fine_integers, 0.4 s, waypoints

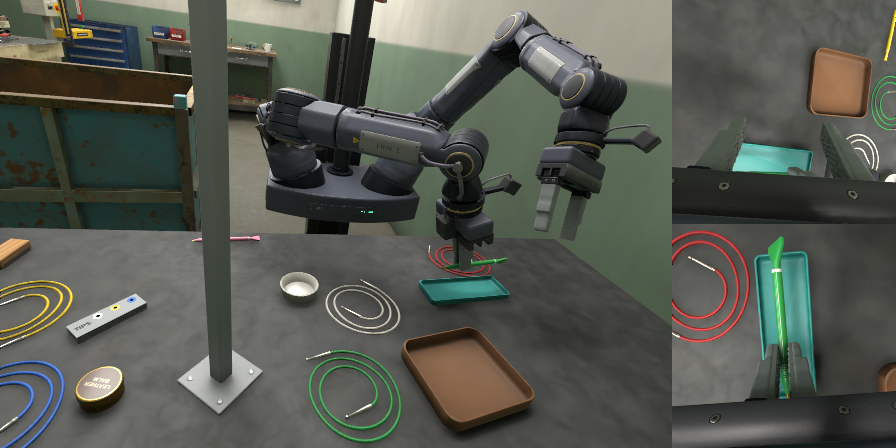R 542 166 76, -5 32 -95, 99 16 0, 8. L 615 258 198, 42 -17 -89, 25 -92 29, 70. Camera 1070 -187 428, -87 16 -47, 11 99 13
54198,16594,7634,-18655,-21890,-3070,776,61488,25832,19837,28037,4506,5737,6988

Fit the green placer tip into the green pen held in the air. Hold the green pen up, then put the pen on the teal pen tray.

54223,16523,7661,-18700,-21878,-3078,0,61483,25633,19837,28004,4455,5728,6988
